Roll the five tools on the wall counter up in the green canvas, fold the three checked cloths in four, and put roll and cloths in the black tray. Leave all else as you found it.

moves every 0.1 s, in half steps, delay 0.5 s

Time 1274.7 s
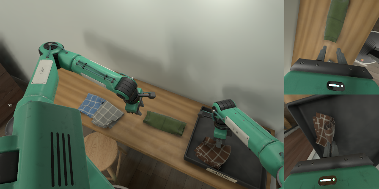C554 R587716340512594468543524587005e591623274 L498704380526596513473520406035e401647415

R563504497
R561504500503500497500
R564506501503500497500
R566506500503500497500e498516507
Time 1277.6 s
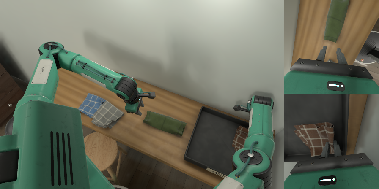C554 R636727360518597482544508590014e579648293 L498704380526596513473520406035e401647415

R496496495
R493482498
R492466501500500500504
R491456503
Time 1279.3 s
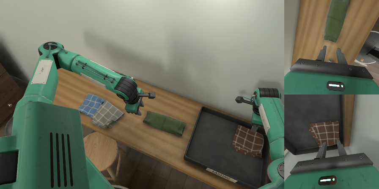C554 R629707360519598491543500590036e589628279 L498704380526596513473520406035e401647415

hold
R499498496
hold
hold
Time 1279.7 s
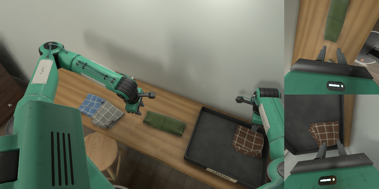C554 R629707360519598491543500590036e589628279 L498704380526596513473520406035e401647415

R480494498503500501500
R458490500503500503500 L501500497498502501500
R431488503506498506500 L501502496498504501500
R412488503507498508500 L502504495498506501500
R403488502508498510500 L502506495498506501500
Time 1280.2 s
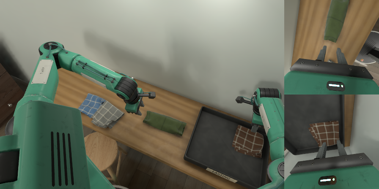C554 R629707360518598491543500590036e589628279 L498704380526596513473520406035e401647415

R401490503508498510500e502480489 L502506495496506501500
R401494503508498512500 L502506495496504501500
R401498501508498512500 L503506497
R400502499508498512500 L503506497498502501500
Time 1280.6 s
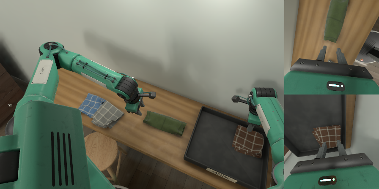C554 R619705360516599494543499590036e591624274 L498705380526596512471519406035e401647415

R400502499509496514500 L503506497496502501500
R399502497509496514500 L503508497
R399506497509496514500 L505508496496500501500
R399508497509496514500 L505510496
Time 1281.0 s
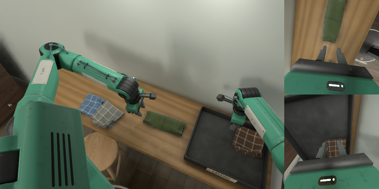C554 R601704361510600499542497591036e592620272 L499706380525596509468517407035e401648415

R406510497509498514500 L506512498498500501500
R412516497508498512500e497510510 L505518496496502501500
R418524497507498513500e496518514 L507522495494502502500
R431538497504498511500e497530516 L507528495494502502500
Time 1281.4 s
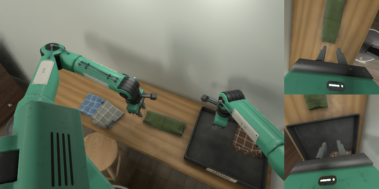C554 R578705361500600506540494591036e593619270 L500708379525597506467515407035e402649415

R444548496503498509500e496534518 L507530495494502502500
R461542499503498508500 L504526494
R474530499502498506500 L502518495498500501500
R486516496 L501508496498500501500
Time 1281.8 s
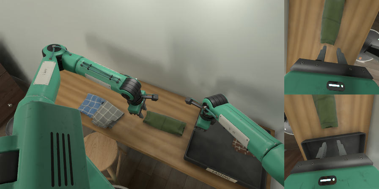C554 R558708360491599512539492592036e593621271 L501712379524597503466511407035e404651414

L501502497
L501498497
R499498498
hold
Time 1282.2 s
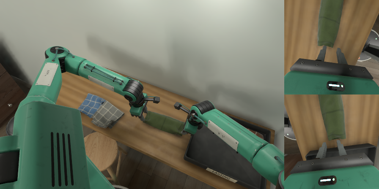C554 R548716360485598514538493592036e592626274 L502717379523597500465508407035e405653414

hold
hold
R500498500
hold
hold
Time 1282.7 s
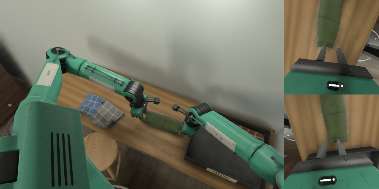C554 R547718360484598514538493592036e592628274 L503719378522598499465507407035e405654414

hold
R495516493 L496516495
R492534490498500501500 L495534493498500501500
R493544492 L495542493
R497542497498500501500 L499540496498500501500
R499534496 L499534496
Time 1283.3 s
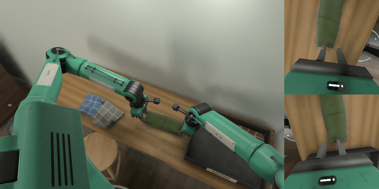C554 R547718361484598514538493592036e592628274 L503719378522597499465507407035e405654414

R499526496 L499526496
R499518496 L499518496
R499510498 L499512498
R501506497
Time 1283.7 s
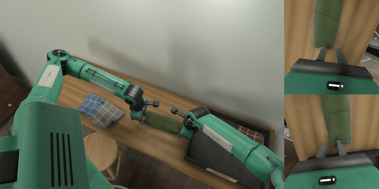C554 R546725360483598513538494592036e591631276 L502726378522598498465506407035e405656414

hold
hold
hold
R500502500500500500494 L502500499502500499495
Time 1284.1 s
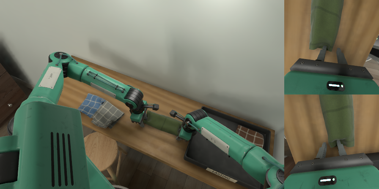C554 R545731360483598513538495592036e591635277 L502731377522598497465505407035e405660413

R501502502502500499488 L503500501502500499488
R503502501504500499500 L501500504504500499500
R503502501504500499482 L501498504504500499495
R503502503504500499500 L501498504504498499500e507492502
R503502503504502499490 L503498503504498499492e507494502
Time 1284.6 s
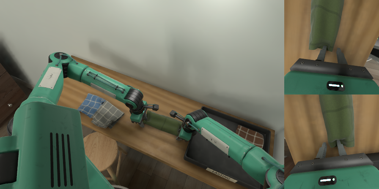C554 R545731360483598513538494592036e591635277 L502732378522598497465505407035e405660413

R503502501 L501498504504500499500
R501502502502500499494 L501500502504500499495
R501502504504500499494 L501498504504498499495
L501498504
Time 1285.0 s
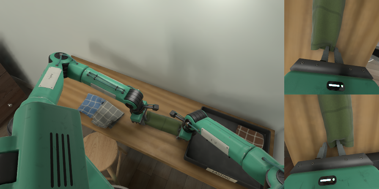C554 R546731361484597515538492592018e591635277 L502732379523597500465508407019e405659413

R502502499 L501498502502500499500
hold
hold
hold
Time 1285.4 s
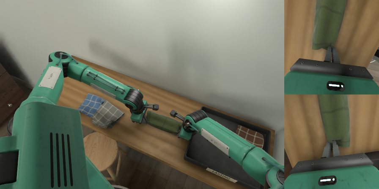C554 R546731362485597517539490592009e591635277 L503732380524597502466510407004e406659413

hold
hold
hold
R502496499 L500492500
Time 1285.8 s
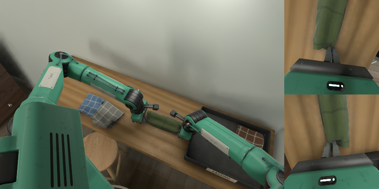C554 R546731362485597519539488592009e591635277 L503732380524597503466512407004e406659413

R503488501 L500484500
R503476503498500501500 L503474501499500503500
R504468505496500501500 L504466505497500503500
R505464507496500501500 L505462509496502501500
R504464511494498502500 L506464511494502502500
R505466513494498502500 L507468513494502502500
R508470516494498502500 L508470516494502502500
R510470518494498502500 L509470518494500502500
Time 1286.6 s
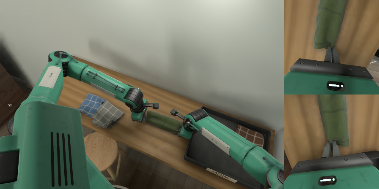C554 R547729363485597518539489592009e591634276 L503729381523597503466511407004e406658413

R510472518 L511472519496500501500
R510476518496500501500 L510476518496502501500
R508480516 L510480516
R507486513498500501500 L507486513498500501500
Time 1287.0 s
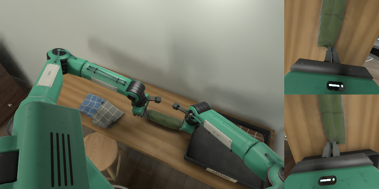C554 R548721366483598514538494592009e590631278 L505721384522598499465507407004e405654414

R505490509 L505490509
hold
hold
hold
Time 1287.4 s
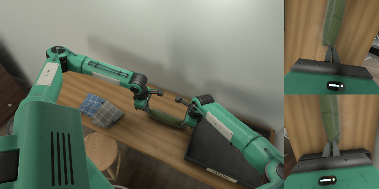C554 R550716370482598510537497593009e589630280 L507717388521598495464503407004e406652414

L499498498
hold
hold
hold
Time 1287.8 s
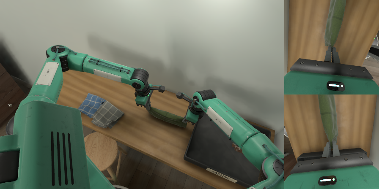C554 R551714372482598509537498593009e587630282 L508715390520598494464502407004e406651415

hold
hold
hold
hold
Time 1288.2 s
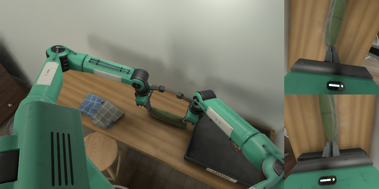C554 R551714372482598510537498593009e588630282 L508715390520598494464502407004e406651415

hold
hold
hold
R501492497 L499492498
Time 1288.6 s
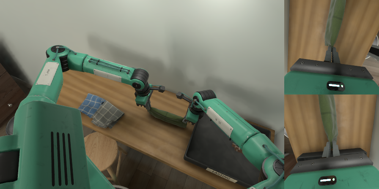C554 R551714372482598510537498593009e588630282 L508715390520598494464502407004e406651415

R501486497 L501486497
R502480499 L502480499
R502476499502500499500 L502476499502500499500
R504476499 L502476499
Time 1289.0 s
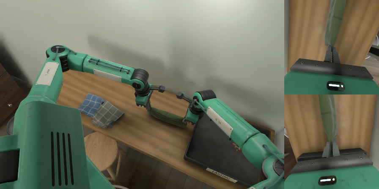C554 R551714372482598510537498593009e588630282 L508715390520598494464502407004e406651415

R504480499502500499500 L503480497e505488502
R501484497 L501484497
R499488498 L502488499502500499500
R499492498
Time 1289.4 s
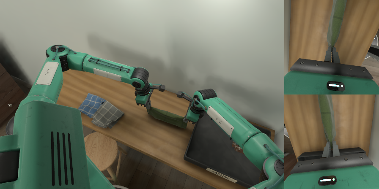C554 R552712372482598510537498593009e588629282 L508713391520598494464502407004e406651415

L499496498
hold
hold
hold
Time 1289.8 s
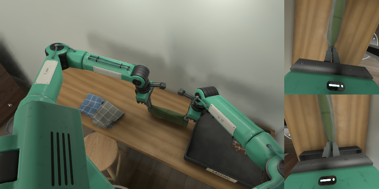C554 R552708373482598511537497593009e588627281 L509709391521598495464503407004e407648415

Re496494506
Re491476510
Re483456517
Re477446519
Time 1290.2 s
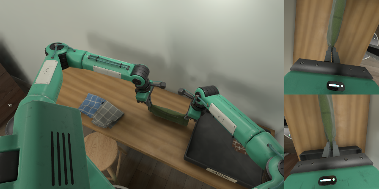C554 R552708373482598511537497593009e588627281 L509708391521598496464504407004e407648415

R499496498e470442523
Re468446524
Re473460520
hold
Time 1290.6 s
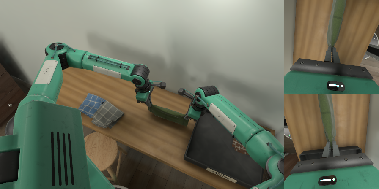C554 R552708373482598511537497593009e587624282 L509708391521598496464504407004e407648415

hold
hold
hold
hold
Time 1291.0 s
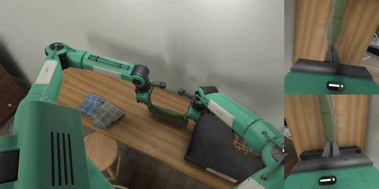C554 R552708373482598511537497593009e581612286 L509709391521598496464504407004e407648415

hold
R504484499502500499500 L504484499
R511468500 L511470502
R518452502 L518454504502500499500
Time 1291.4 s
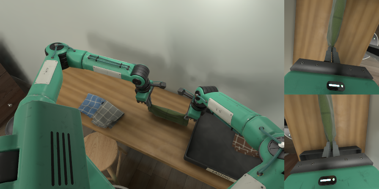C554 R552708373482598511537497593009e580609287 L509709391521598496464504407004e407648415

R524448502501500497500 L525448504
R530454502 L531454504502500499500
R534466501501502497500 L535468503503500501500
R541480496501502496500 L540480501
R547484494 L547484496503502501500
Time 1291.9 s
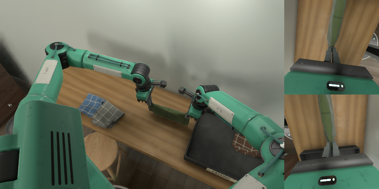C554 R553705373483598511538496593009e580608286 L510706392521598496464504407004e408647415

R552488490501502496500 L552486492
R555490487 L556488491e560490496
R559490486499502496500 L560490490503500501500
R561490487499500496500 L561490487
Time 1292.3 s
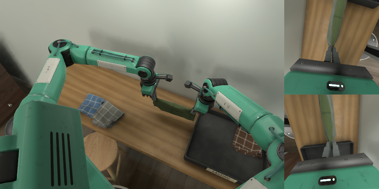C554 R559696374484598512538495592009e581604283 L516697393521598497464505407004e413644416

R563492486499500496500 L561492487503500501500
R562494484501502496500 L561494487
R560496485500502494500 L561494487502502499500
R559498486e514528493 L560494490503502501500
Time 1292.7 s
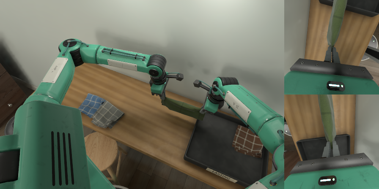C554 R571694373487598512539494592009e583604279 L528695392520598498463505407004e428642415

R559498488499502496500e516536492 L561496491
R560498485499502496500e513528493 L562498489502500499500
R563498486501502496500e506516498 L564500488502500499500
R564498484501502496500e506518500 L564498488503502501500
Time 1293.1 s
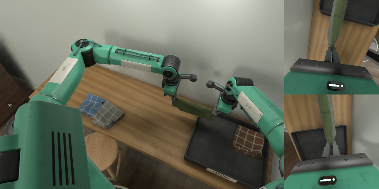C554 R585693371490599512540493592009e586606276 L542694390519598499463506407004e442642412

R564498484501502496500 L566500488503502501500
R563500486499500496500 L566500488
R559502488499500496500 L560502490502500499500
R554502490499502496500 L555500493502500499500
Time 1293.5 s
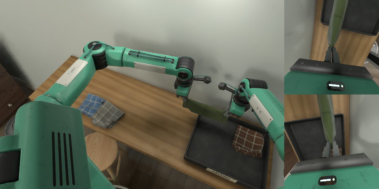C554 R596693369492599511540493591009e588610274 L553694388518598500462507408004e452642409

R546500492500502494500 L545502497503502501500
R537502496 L538504499
R528512501 L529510503
R520522503499500498500 L520520503502500499500
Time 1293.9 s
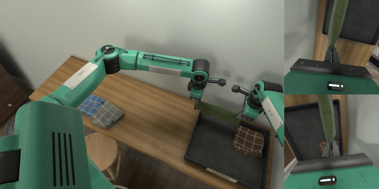C554 R610693366495599511541492591009e590613272 L567694386517599501461507408004e466641402

R514534504 L513534506e521514482
R510540503 L508542506e516520484
R505536502 L506536504e512518487
R501526502 L501526502
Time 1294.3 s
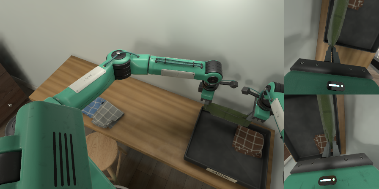C554 R621694365498599511541491591009e590616273 L578695385516599502460508409004e476641395

L496512501
R496500499 L496502499
R496496499
hold
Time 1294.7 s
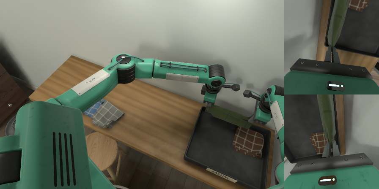C554 R625703366498599510541491591009e590623277 L583703387516599502460508409004e480645391

hold
hold
L496496501
R496494499
